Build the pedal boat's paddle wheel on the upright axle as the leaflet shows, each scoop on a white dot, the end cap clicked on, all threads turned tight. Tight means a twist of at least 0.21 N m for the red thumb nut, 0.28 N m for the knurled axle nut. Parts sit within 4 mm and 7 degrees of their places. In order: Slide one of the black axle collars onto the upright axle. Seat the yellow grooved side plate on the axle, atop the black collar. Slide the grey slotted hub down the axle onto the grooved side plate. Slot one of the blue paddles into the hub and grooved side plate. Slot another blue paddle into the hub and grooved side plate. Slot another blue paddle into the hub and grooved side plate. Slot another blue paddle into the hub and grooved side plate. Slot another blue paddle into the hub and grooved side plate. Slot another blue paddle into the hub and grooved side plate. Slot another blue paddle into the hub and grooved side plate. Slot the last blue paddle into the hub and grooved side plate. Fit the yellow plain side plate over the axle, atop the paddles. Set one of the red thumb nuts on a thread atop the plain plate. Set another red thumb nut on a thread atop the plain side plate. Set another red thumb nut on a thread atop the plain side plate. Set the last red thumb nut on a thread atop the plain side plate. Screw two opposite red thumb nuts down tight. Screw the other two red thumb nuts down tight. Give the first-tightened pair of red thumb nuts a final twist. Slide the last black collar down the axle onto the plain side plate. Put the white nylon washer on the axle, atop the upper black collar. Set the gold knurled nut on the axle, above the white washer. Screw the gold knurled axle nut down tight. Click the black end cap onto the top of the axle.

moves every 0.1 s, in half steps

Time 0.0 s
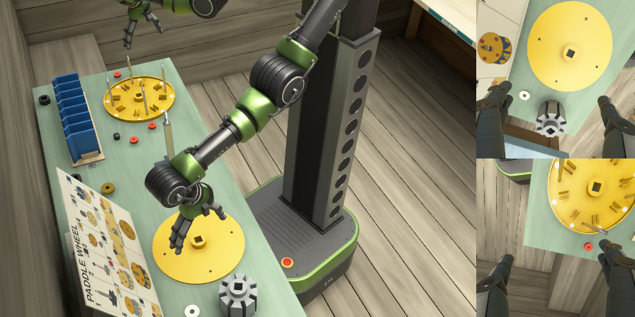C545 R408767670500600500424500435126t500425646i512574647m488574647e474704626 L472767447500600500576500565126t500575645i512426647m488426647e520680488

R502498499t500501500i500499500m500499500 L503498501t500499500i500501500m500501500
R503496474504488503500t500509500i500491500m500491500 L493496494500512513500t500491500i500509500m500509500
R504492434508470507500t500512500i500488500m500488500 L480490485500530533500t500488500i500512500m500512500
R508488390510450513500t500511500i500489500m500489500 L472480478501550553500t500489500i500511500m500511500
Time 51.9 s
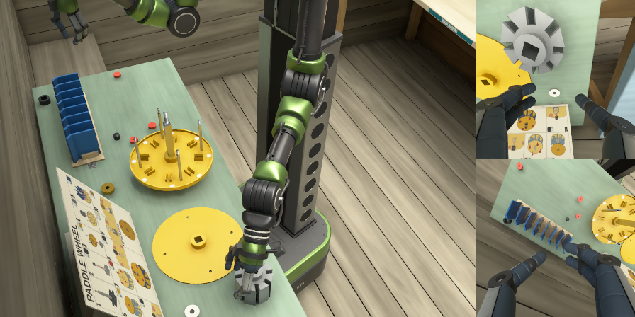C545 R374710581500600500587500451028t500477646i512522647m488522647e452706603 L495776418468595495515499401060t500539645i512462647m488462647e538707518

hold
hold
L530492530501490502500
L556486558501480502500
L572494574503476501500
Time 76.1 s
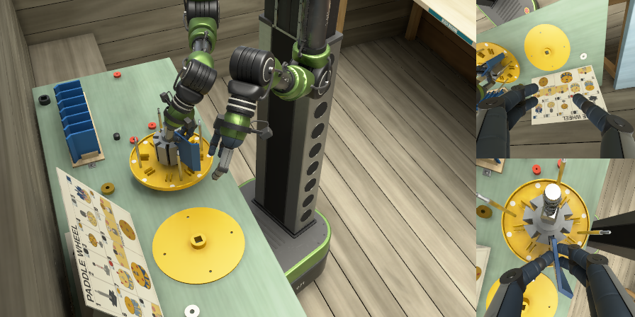C545 R454762527493596526574487566001t500491645i512509647m488509646e469707610 L485710452465594500501500400052t500535645i512466646m488466647e543707529

R498538505
R498526505
R500518504t500520490i500480490m500481490
hold
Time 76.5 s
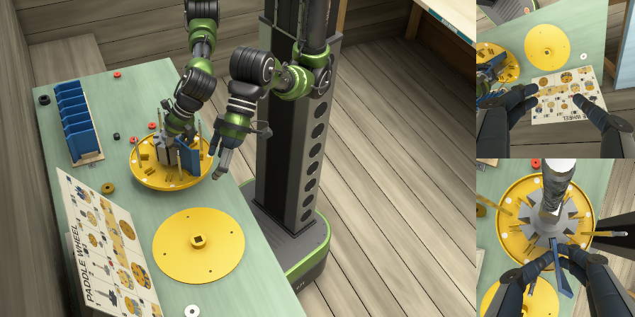C545 R454767527494596526574487566001t500491645i512509647m488509646e469707611 L485710452465594500501500400052t500535645i512466646m488466647e543707529

R501504502
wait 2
R501500502t500511496i500490496m500490496
R501498502t500499500i500499500m500499500
Rt500499500i500501500m500501500
R501498502t500498500i500503500m500503500
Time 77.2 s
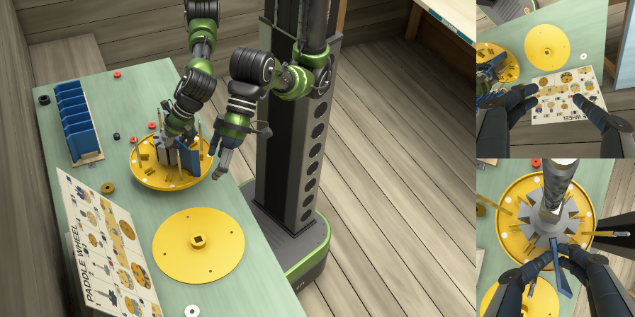C545 R454768527494596526574487566005t500488646i512510647m488510647e469707611 L485710452465594500501500400052t500535645i512466646m488466647e543707529

Rt500497499i500504499m500504499
Rt500494500i500506500m500506500
Ri500505500
R502498504
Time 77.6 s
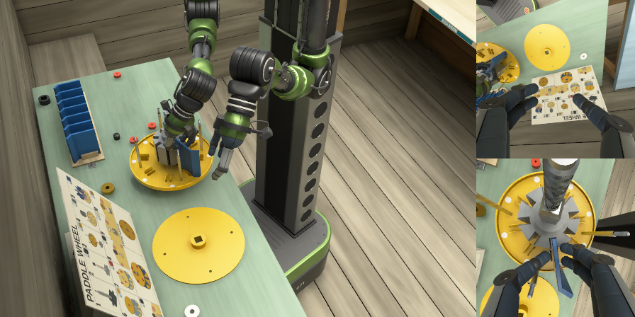C545 R454767527494596526574487566015t500483646i512516647m488516647e469707611 L485710452465594500501500400052t500535645i512466646m488466647e543707529

hold
hold
R500458500t500497500i500503500m500503500
R496420500500502500500
R479396497500510500500t500498500
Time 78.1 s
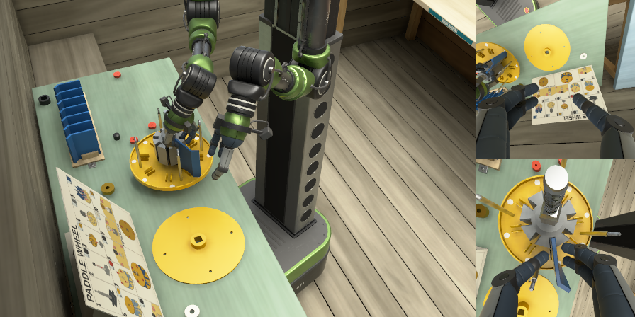C545 R454762527494596526574487566020t500480646i512518647m488518647e469707611 L485710452465594500501500400052t500535645i512466646m488466647e543707529

R454404497499524498500
R416440495499544498500
R380480494496562497500
R356508495497574499500
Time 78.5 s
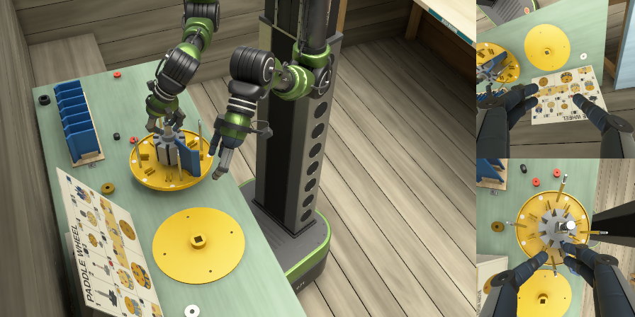C545 R442751526500597525586487550022t500480646i512519647m488519647e469707605 L485710452465594500501500400052t500535645i512466646m488466647e543707529

R345520500496582500500
R342526508496586500500
R343528519494590501500
R347530532495596503500
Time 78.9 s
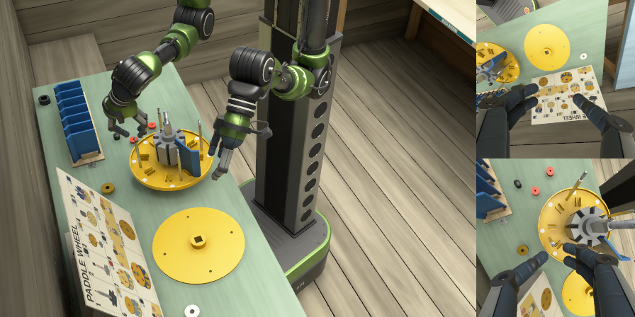C545 R417755526513597520599486505022t500480646i512519647m488519647e462706595 L485710452465594500501500400052t500535645i512466646m488466647e543707529

R351530546493600503500
R357532563494604505500
R365534579494606505500
R376534594494606507500
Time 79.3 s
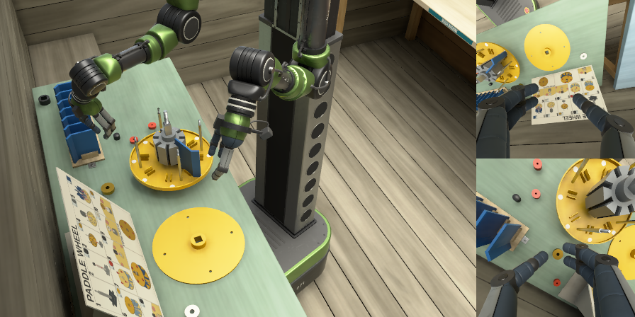C545 R393760534520598506585486450022t500480646i512519647m488519647e452703589 L485710452465594500501500400052t500535645i512466646m488466647e543707529

R387536604496604506500
R407544599496594506500
R428550587498578505500
R457538558500550504500
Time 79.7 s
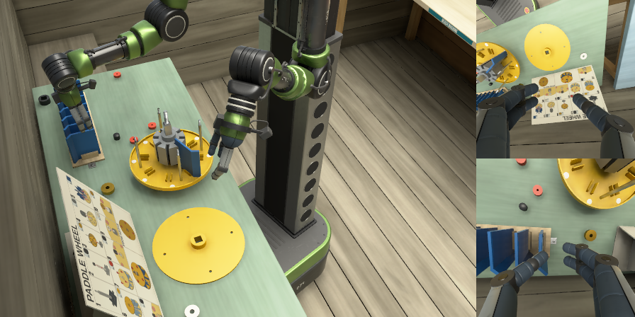C545 R377766548518598494551485415022t500480646i512519647m488519647e443702591 L485710452465594500501500400052t500535645i512466646m488466647e543707529

hold
R494506510
R501500502501502502500
hold
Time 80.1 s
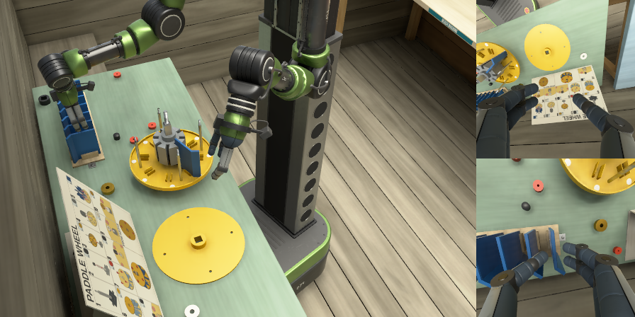C545 R373770553515598491536486408022t500480646i512519647m488519647e442701591 L485710452465594500501500400052t500535645i512466646m488466647e543707529

hold
hold
R502514499
R502528499500502500500
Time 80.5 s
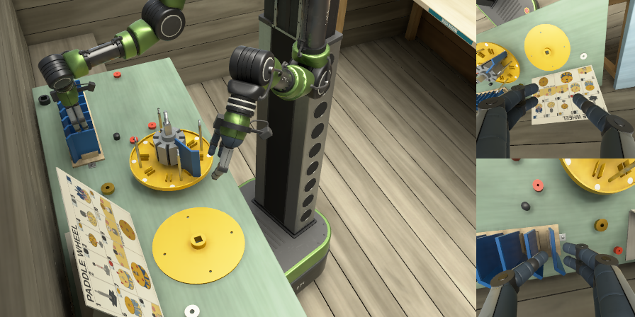C545 R373771553515599491536487408022t500480646i512519647m488519647e442701591 L485710452465594500501500400052t500535645i512466646m488466647e543707529

R502540499
R503542501t500501500i500499500m500499500
R503536501t500504499i500497499m500497499
R504524503t500501500i500499500m500499500
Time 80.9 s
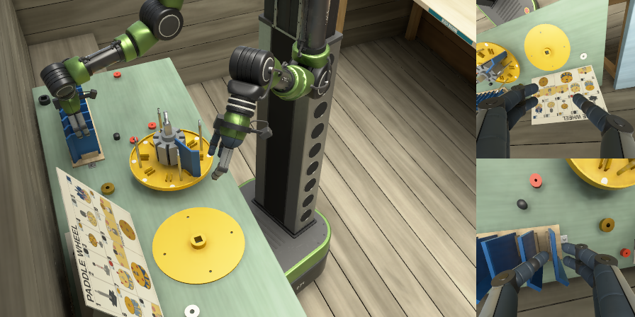C545 R373778553515599491535487407019t500482645i512518646m488518646e440701590 L485710452465594500501500400052t500535645i512466646m488466647e543707529

Rt500504499i500497499m500497499
Rt500500501i500499500m500499500
hold
Rt500503500i500497500m500497500
Rt500506499i500496500m500496500
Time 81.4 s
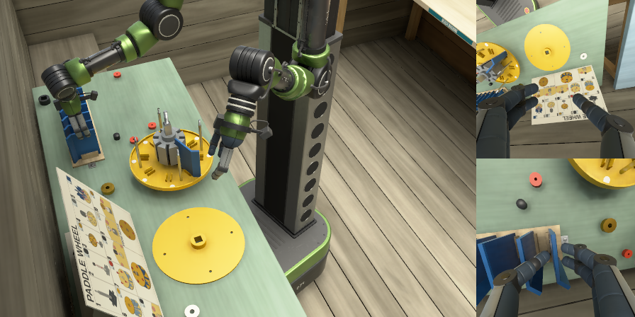C545 R373779553515599491535487407016t500483646i512516646m488516646e440700590 L485710452465594500501500400052t500535645i512466646m488466647e543707529

Ri500496500m500496500
Rt500505500i500496500m500496500
Rt500504500i500496500m500496500
Rt500504500i500496500m500496500
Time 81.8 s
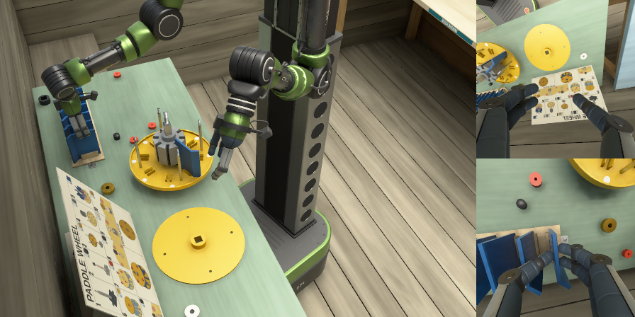C545 R373779553515599491535487407005t500489645i512511647m488511647e440700590 L485710452465594500501500400052t500535645i512466646m488466647e543707529

Rt500499500i500498500m500498500
Rt500508497i500495498m500494498
Rt500516491i500488494m500488494
Rt500523487i500484492m500484492
Rt500521488i500484492m500484492
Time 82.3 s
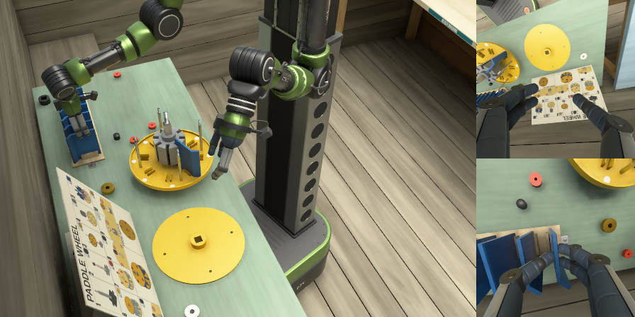C545 R373779553515599491535487407001t500492644i512510646m488510646e440700590 L485710452465594500501500400052t500535645i512466646m488466647e543707529

Rt500520489
Rm500483492
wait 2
R502468495500494500500
R502436486500486500500
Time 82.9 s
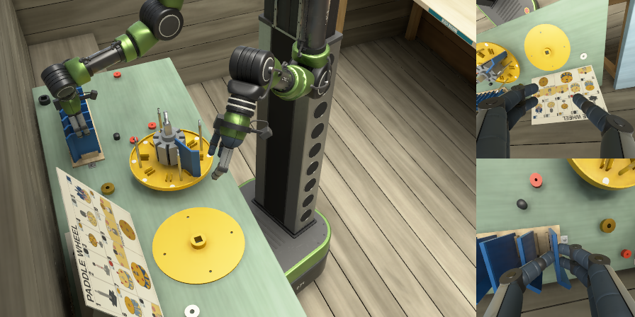C545 R373777553515599492537487408001t500492644i512510646m488510646e440701590 L485710452465594500501500400052t500535645i512466646m488466647e543707529

R504408465498466501500
R508398446500446500500
R510396427500428500500
R511398415500416500500
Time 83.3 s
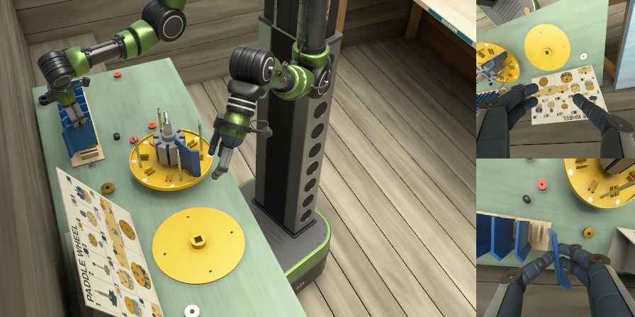C545 R374760544517599496563487424001t500492644i512510646m488510646e442701589 L485710452465594500501500400052t500535645i512466646m488466647e543707529

R511402411500412500500
R513404410500412500500
R511408415501416502500
R511418424501424502500
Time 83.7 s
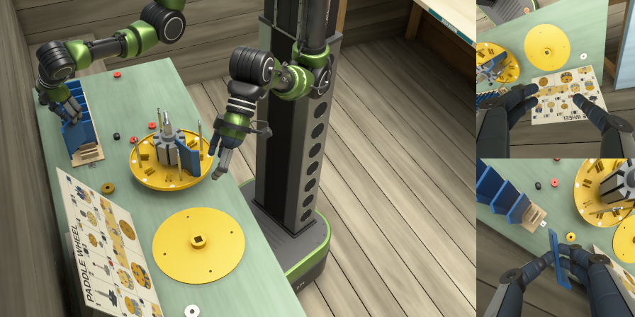C545 R376745529516599505592487463001t500492644i512510646m488510646e442699583 L485710452465594500501500400052t500535645i512466646m488466647e543707529

R507444450500448500500
R503470474
hold
R500496500498498501500
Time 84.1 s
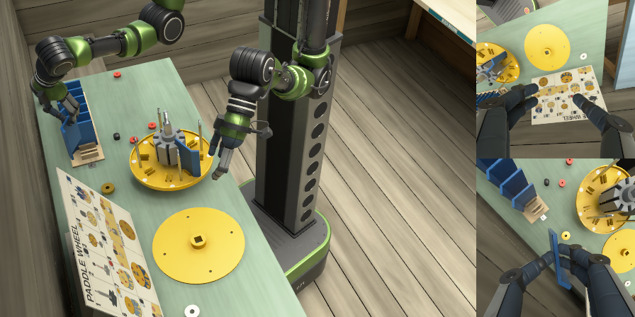C545 R377740524515599508597487479001t500492644i512510646m488510646e442698580 L485710452465594500501500400052t500535645i512466646m488466647e543707529

hold
hold
hold
B498504500
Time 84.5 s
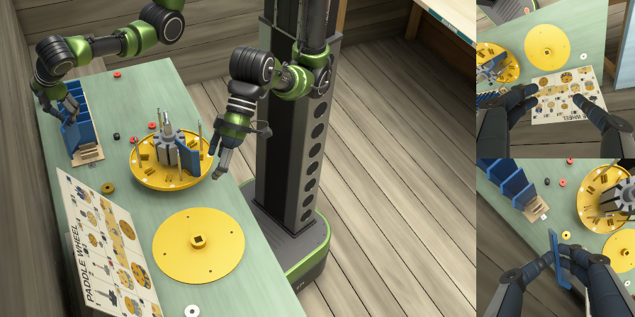C545 R377740524515599508597487480001t500492644i512510646m488510646e442698580 L485710452465594500501500400052t500535645i512466646m488466647e543707529

B494515500
B487529500
B482541499
R517492494t500519490i500483492 B478548499
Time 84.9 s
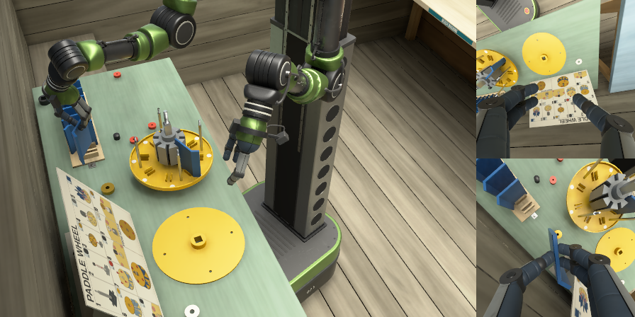C545 R388740519515599507597487479001t500492644i512510646m488510646e453698575 L496710447466594500501500400052t500535645i512466646m488466647e553707524

B478549500
B481543500
B487531500
B494515499
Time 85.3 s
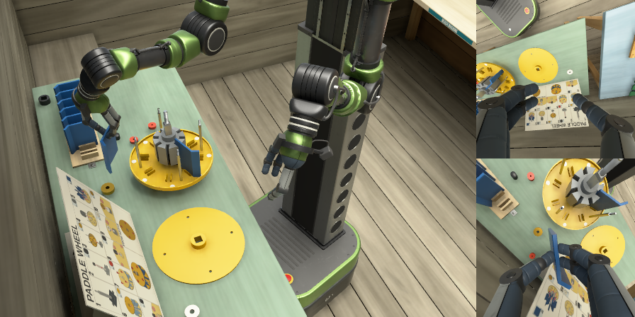C545 R407739509514599508597488479001t500492644i512510646m488510646e470698566 L516710437465594500501501400052t500535645i512466646m488466647e571707515

hold
hold
hold
hold
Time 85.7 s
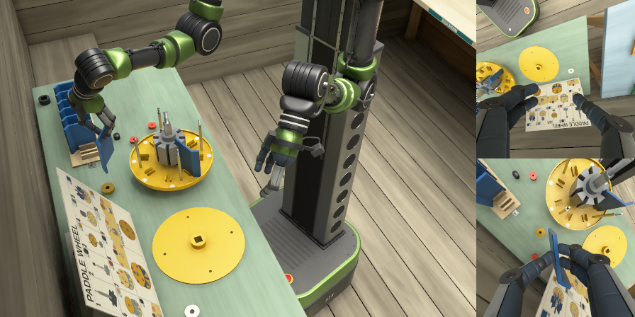C545 R403740511515599507597487479001t500492644i512510646m488510646e470698566 L511710439466594500501500400052t500535645i512466646m488466647e571707515

hold
hold
hold
hold
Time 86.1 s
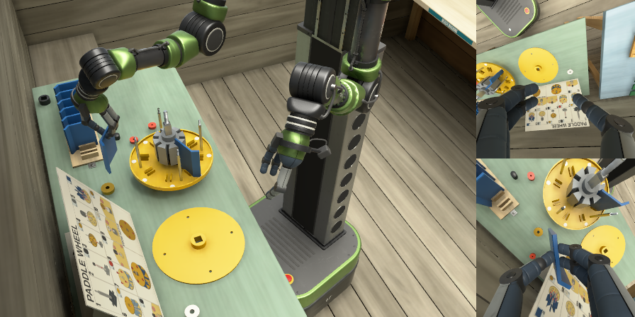C545 R406739510514599508597488479001t500492644i512510646m488510646e471698566 L514710438465594500501500400052t500535645i512466646m488466647e571707515

hold
hold
hold
hold
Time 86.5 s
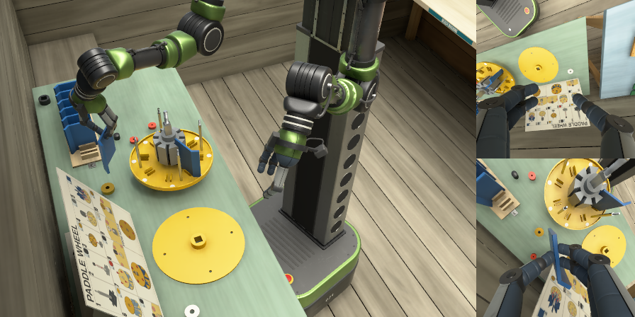C545 R405740511515599508597487479001t500492644i512510646m488510646e471698566 L513710439466594500501500400052t500535645i512466646m488466647e571707515

R537496509500496500500
R572496517500490500500
R606496528500484500500
R624496532500482500500
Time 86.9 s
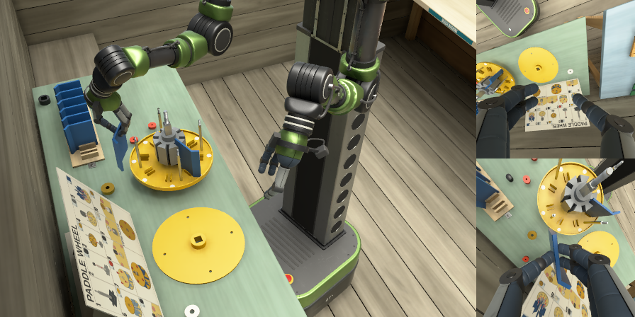C545 R414739513514599508598487483001t500492644i512510646m488510646e477701571 L513710438465594500501500400052t500535645i512466646m488466647e571707515

R632496535500482500500
R630498536501482497500t500518491m500482491
R617504533501484497500
R597512527501486497500
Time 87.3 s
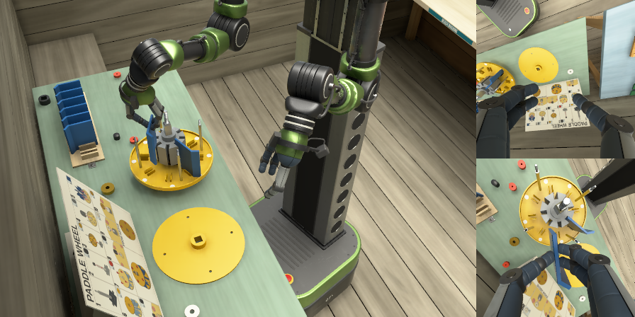C545 R437739519513599510599487495001t500492644i512510646m488510646e489706582 L513710438465594500501500400052t500535645i512466646m488466647e571707515

R564512519
R534508511
hold
hold
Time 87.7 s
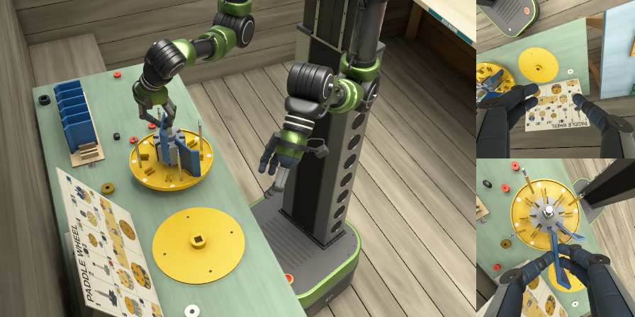C545 R443741521513599511599487497001t500492644i512510646m488510646e493707587 L513710438465594500501500400052t500535645i512466646m488466647e571707515

hold
hold
R499504503499498498500
R500508504496498497500
R500510504
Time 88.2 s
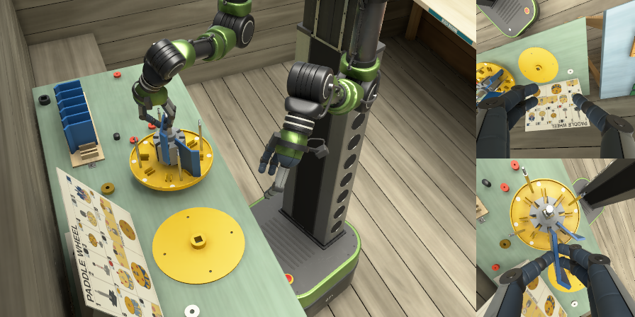C545 R443741521514598510599486498001t500492644i512510646m488510646e493707587 L513710438465594500501500400052t500535645i512466646m488466647e571707515

R500510504
hold
hold
hold
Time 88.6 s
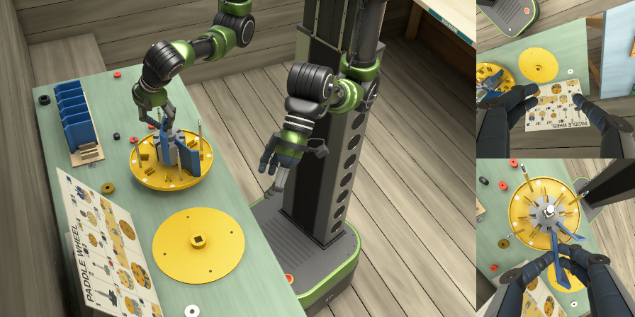C545 R443743521515598509599485498001t500492644i512510646m488510646e493707588 L513710438465594500501500400052t500535645i512466646m488466647e571707515

hold
R503504501
R503512501
R501522502
R501528502
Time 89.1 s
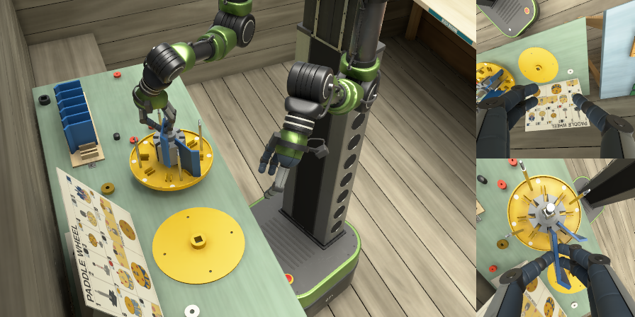C545 R443745521515598509599485498001t500492644i512510646m488510646e493707588 L513710438465594500501500400052t500535645i512466646m488466647e571707515

R501524502
hold
hold
hold
hold
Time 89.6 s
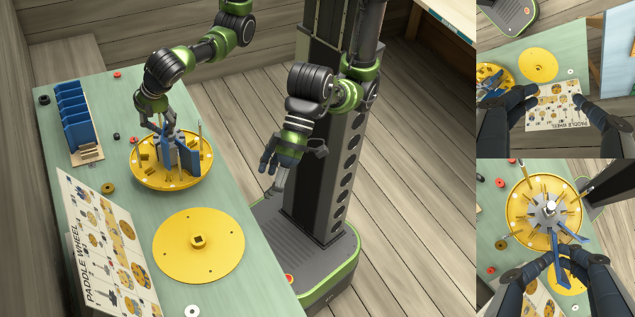C545 R443748521515598509599485498001t500492644i512510646m488510646e494707589 L513710438465594500501500400052t500535645i512466646m488466647e571707515

R501520502
R501540502
R501558502
R501562502
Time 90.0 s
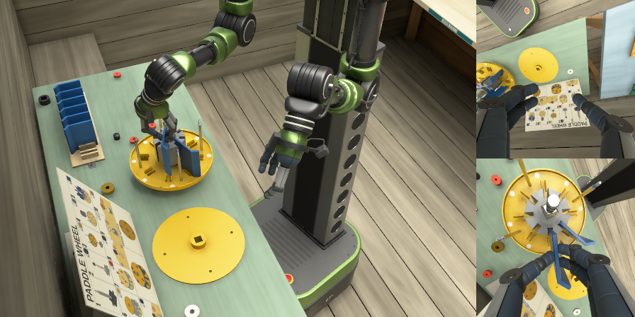C545 R443755521515598510599485498001t500492644i512510646m488510646e494707590 L513710438465594500501500400052t500535645i512466646m488466647e571707515

R501564502
R501560502
R502550504
R501536506
